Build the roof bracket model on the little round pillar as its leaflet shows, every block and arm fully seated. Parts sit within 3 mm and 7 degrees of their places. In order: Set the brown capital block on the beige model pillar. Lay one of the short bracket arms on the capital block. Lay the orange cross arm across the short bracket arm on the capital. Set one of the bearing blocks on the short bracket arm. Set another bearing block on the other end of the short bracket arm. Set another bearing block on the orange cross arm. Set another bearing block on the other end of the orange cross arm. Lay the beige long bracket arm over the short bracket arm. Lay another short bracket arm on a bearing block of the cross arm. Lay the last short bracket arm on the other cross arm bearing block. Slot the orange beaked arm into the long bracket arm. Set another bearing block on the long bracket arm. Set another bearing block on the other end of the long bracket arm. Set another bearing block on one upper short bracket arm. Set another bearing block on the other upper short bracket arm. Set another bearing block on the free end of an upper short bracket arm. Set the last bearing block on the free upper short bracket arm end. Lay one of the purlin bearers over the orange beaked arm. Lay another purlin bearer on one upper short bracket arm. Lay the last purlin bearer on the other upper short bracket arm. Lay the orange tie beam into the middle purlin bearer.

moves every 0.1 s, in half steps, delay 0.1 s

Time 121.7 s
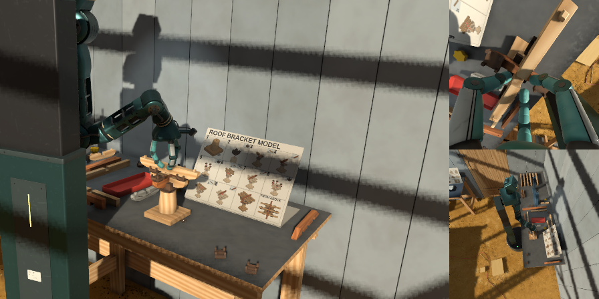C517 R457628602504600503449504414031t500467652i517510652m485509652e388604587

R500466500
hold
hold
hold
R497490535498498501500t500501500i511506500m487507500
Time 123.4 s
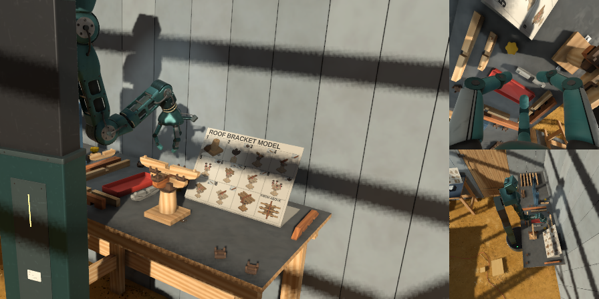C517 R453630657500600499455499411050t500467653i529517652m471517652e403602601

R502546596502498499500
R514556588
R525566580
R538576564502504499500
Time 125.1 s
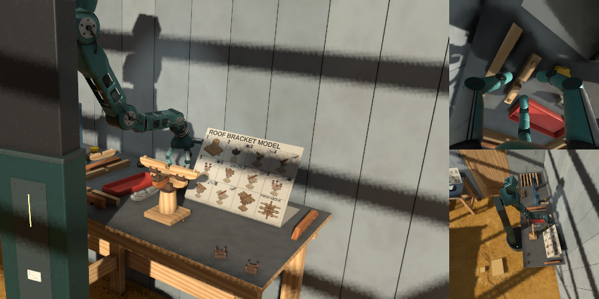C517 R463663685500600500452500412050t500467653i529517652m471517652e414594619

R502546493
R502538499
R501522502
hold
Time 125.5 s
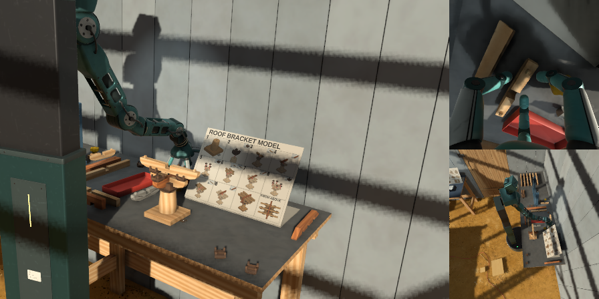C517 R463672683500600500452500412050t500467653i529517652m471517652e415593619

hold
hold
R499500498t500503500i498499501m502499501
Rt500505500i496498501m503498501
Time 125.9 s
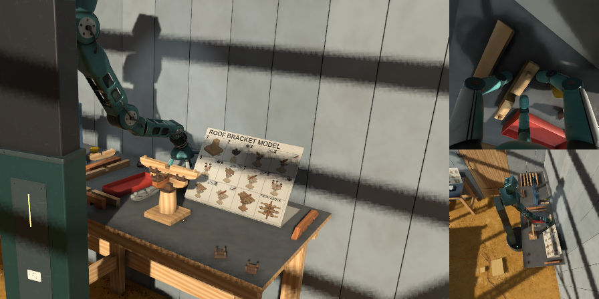C517 R463673683500600500452500412050t500467653i529517652m471517652e415593620

Rt500505500i496498500m504498500
Rt500505500i495497500m505497500
Rt500505500i495497500m505497500
Rt500505500i495497500m505497500
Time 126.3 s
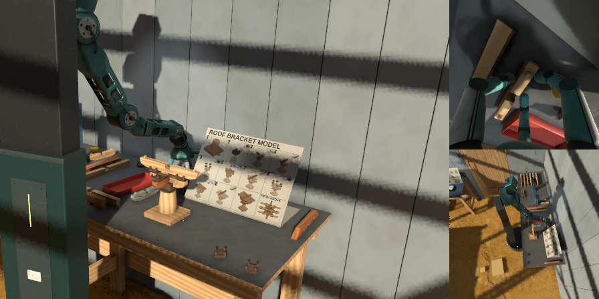C517 R463673683500600500452500412040t500473653i525514653m474515653e415593619

Rt500505500i495497500m505497500
Rt500505500i495497500m505497500
Rt500500499i495497500m505497500
Rt500500499i494496499m500500499
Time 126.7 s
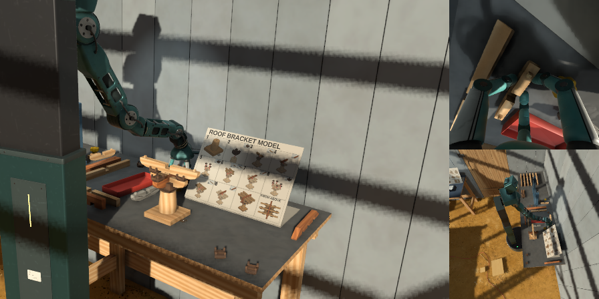C517 R463673683500600500452500412029t500478653i520512653m480512653e415593619

Ri493496499
Rt500506498i496498498m505497498
Rt500511497i493496496m511494496
Rt500514495i489493493m515491494
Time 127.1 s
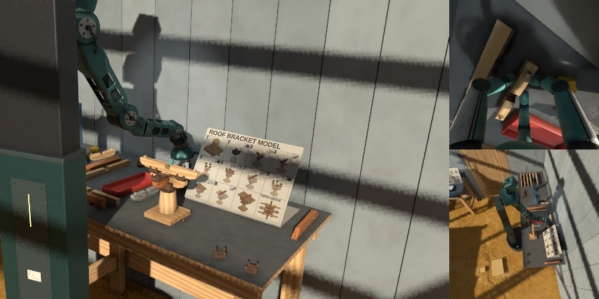C517 R463673683500600500452500412026t500476653i516509653m481511652e415593619

Rt500514494i489493493m512493494
Ri491493495m508494496
Rt500514494i493494496m506495496
Ri494494496m506495496
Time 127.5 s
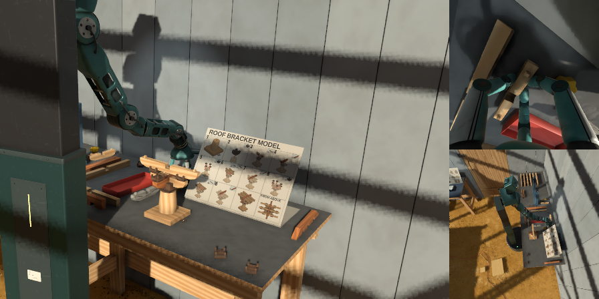C517 R463673683500600500452500412019t500476653i513507651m487508651e415593619

R500496500i494494496m506494496
R500474500i495493497m506494497
R500448500i495493497m505493497
R500434500i495492497m505493497
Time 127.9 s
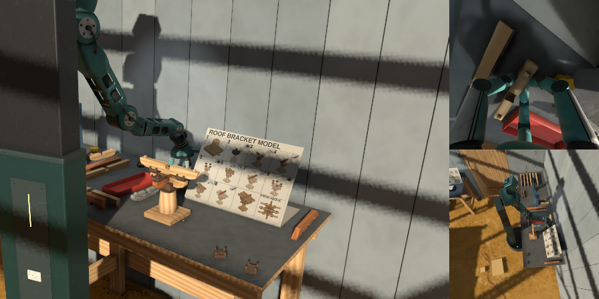C517 R463670683500600500452500412019t500476653i513507651m487508651e414594619

R500436500i496492496m505493496
R500460500t500515494i496491496m505492496
Ri497491497m504492497
Ri497491497m504492497
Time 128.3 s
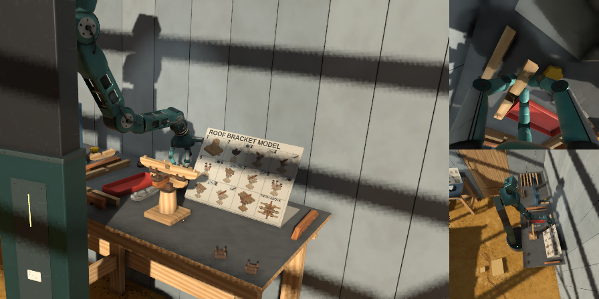C517 R463659683500600500452500412019t500476653i513507651m487508651e413595617

R500500500i497491497m504492496
Ri498491497m504492496
R495494497i498491497m503491496
R478474485499498498500i498491498m503491497
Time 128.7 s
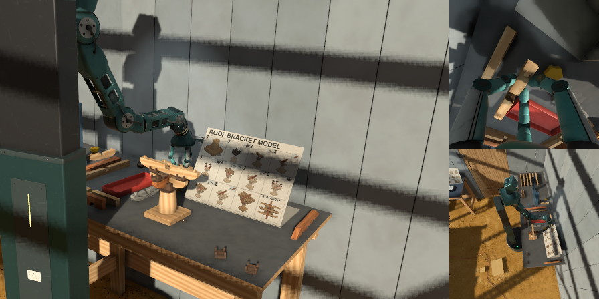C517 R463659683500600500452500412019t500476653i513507651m487508651e413595617

R460450468499496498500i498491497m503491497
R457428452500498500500t500515493i498491497m503491497
R467416442i498491497m502490497
R486412434498504501500i498491497m502490497
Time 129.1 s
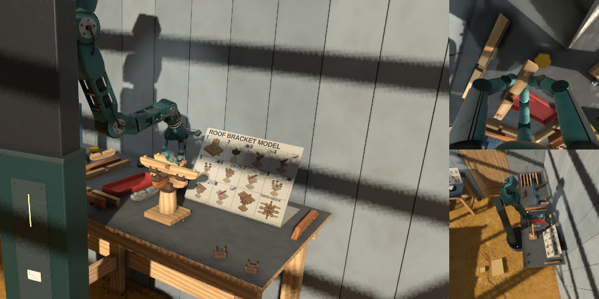C517 R456648676501600501454501411019t500476653i513508651m487508651e407599610

R503416426498504501500i498491498m502490497
R514426418498506501500i498491498m502490497
R518436410498506501500i498491498m502490497
R520446403500506500500i498491497m502490497
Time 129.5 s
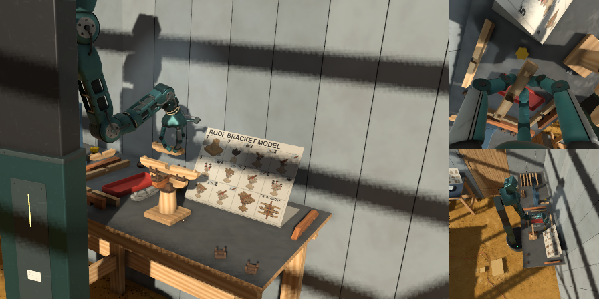C517 R457632661501600501451501413020t500476653i513508651m487508651e404601603

R523456397503506500500i498491497m502491497
R526468395506506498500t500516493i498491497m502491497
R528478391506504498500i498491497m502491497
R531484391508502497500i498491497m502491497
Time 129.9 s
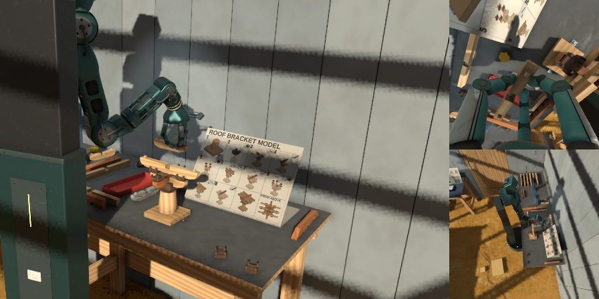C517 R461624640502600504447505415019t500476653i513508651m487508651e403602596

R535488393509502498500i498491497m502491497
R541494394509500498500i498491497m502491497
R543504402508498497500i498491497m502491497
R533524433i498491497m502491497
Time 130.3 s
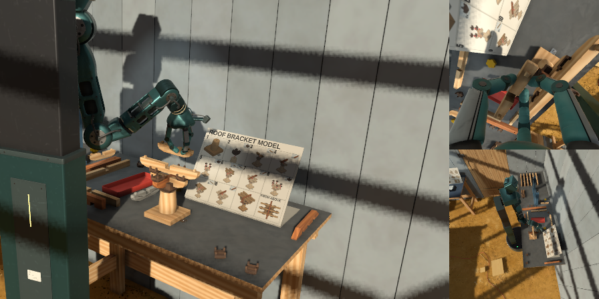C517 R469622618504599511447512416020t500476653i513508651m487508651e402603590

R520538464502500499500i498491497m502491497
R507530487i498491497m502491497
Ri498491497m502491497
Ri498491497m502491497
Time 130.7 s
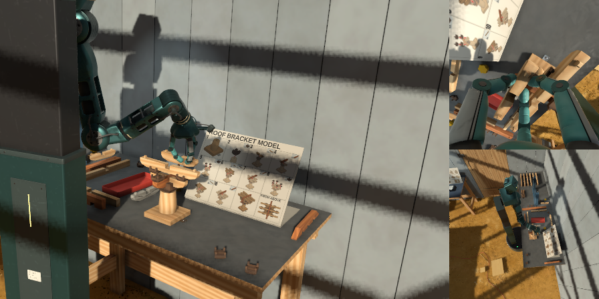C517 R472627611505599513448514416020t500476653i513508651m487508650e402603587

Ri498491497m502491497
R500502500i498492497m502491497
R500504500497502502500i498492498m502491497
R500506500494502502500i498492498m502491497
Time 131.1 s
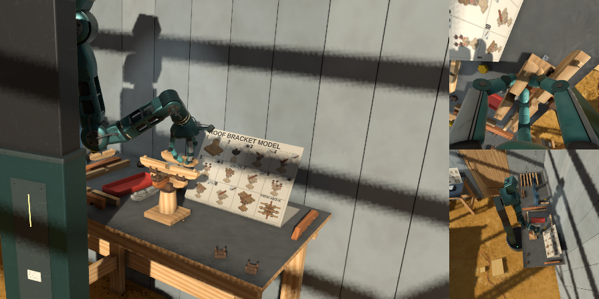C517 R472627611505599513447513416020t500476653i513508651m487508650e402603587

R501506502492500503500i498491498m502491497
R501506502492500503500i497491497m502491497
R500506500i497491497m502491497
R500504500i498491497m502491497
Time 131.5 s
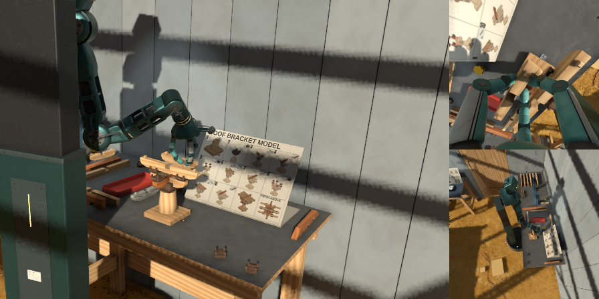C517 R472629611503600507446508416020t500476653i513508651m487508650e403603588

R500506500i498491497m502491497
R500506500i498491497m502491497
R500506500i498492497m502491497
R500506500i498492497m502491497
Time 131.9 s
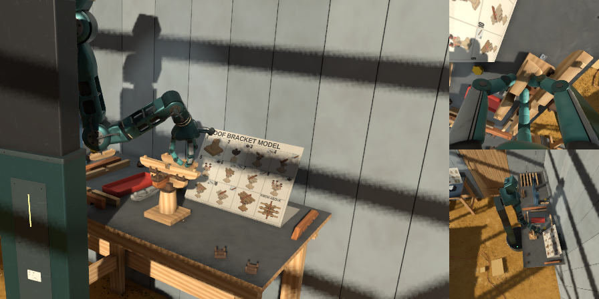C517 R472630611503600507447508416020t500476653i513508651m487508650e402603588

R500506500i498491497m502491497
R500506500i497491498m502491497
R500506500i497491498m502491497
Ri497491497m502491497
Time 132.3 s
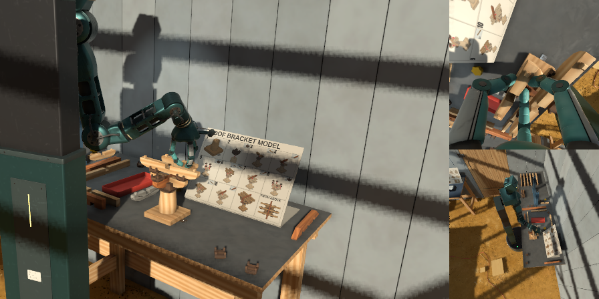C517 R472631611503600507446508416020t500476653i513508651m487508650e402603588

R497502500i498491497m502491497
Ri498491497m502491497
Ri498491497m502491497
Ri498491497m502491498
Rt500496499i503502499m497502499
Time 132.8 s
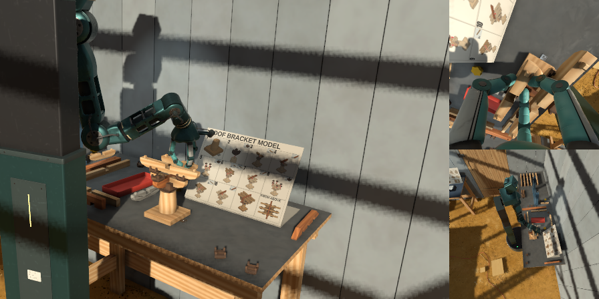C517 R472632611503600507446508416019t500476653i513508651m487508650e401603588

hold
Rt500496499
Rt500495499i503502499m497502499
Rt500495500i504502500m497502499
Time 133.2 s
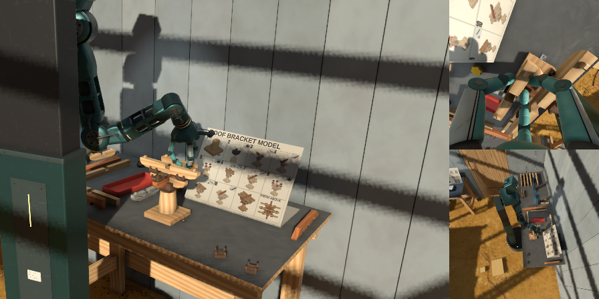C517 R472632611503600507446508416026t500472652i515509650m484509649e401603588

Rt500497501i505503502m494503502
Rt500500501i503502502m496502502
Rm498501502
Ri500500501m499500501
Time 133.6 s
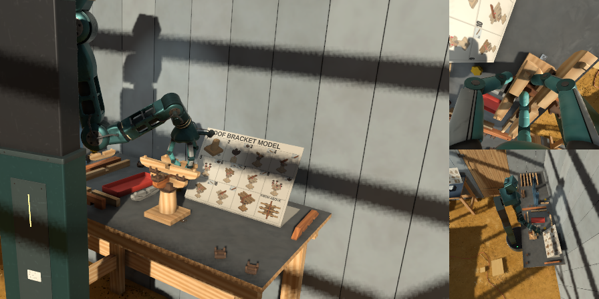C517 R472632611503600507446508416036t500468652i520512651m479512650e401603588

Ri500500501m499500501
Rm499500501
Rm499500501
hold
R500496500m500500501
R500478500
R500458500
R500448500
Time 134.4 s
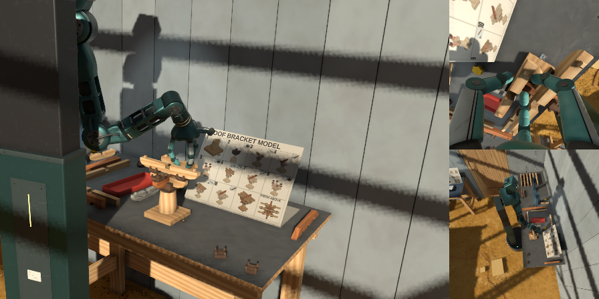C517 R472629611503600507447508416037t500469652i520512652m478513653e402603588

R500448500
R500466500
hold
hold
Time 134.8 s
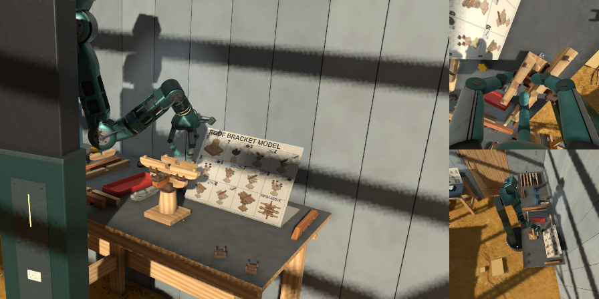C517 R472620611503600507446508416037t500469652i520512652m478513653e407602588

hold
R488468517498490501500t500498500i509505500m493504500
R474440538497482500500
R456444563499476498500i507504500
R439470581497472500500
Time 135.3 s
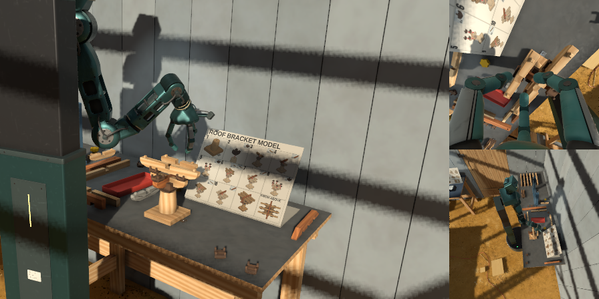C517 R470615614503600507452507413046t500467652i526515652m474515653e410601590

R429490594497472500500
R427496598497472500500
R429500594499472498500
R429500594499472498500
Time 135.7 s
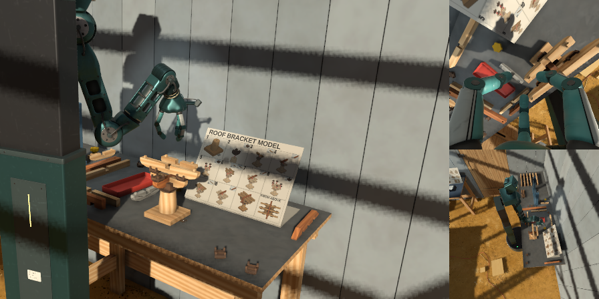C517 R457611632503600505469505405050t500467652i529517652m471517653e408602595

R429502594500472500500
R430502596500472500500
R430500596500472497500
R430500596500472497500
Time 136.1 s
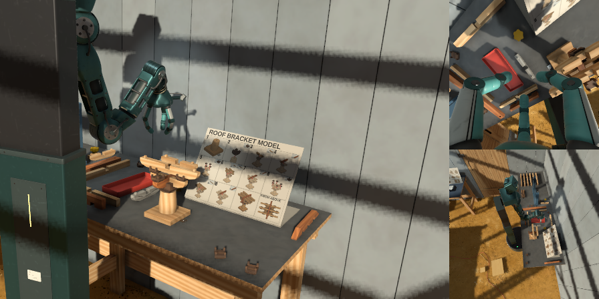C517 R442611652503600504489504401050t500467652i529517652m471517653e404601602

R429500597502472499500
R429500594500472500500
R432500595499472498500
R432500595500472497500
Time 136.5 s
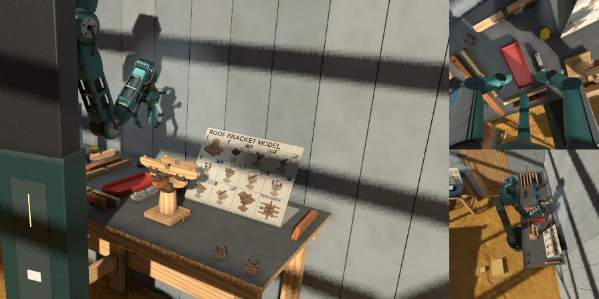C517 R428611671504600503509503400050t500467652i529517652m471517653e402600611

R430502596502472499500
R429502594502472499500
R430500596500472497500
R430500596500472497500
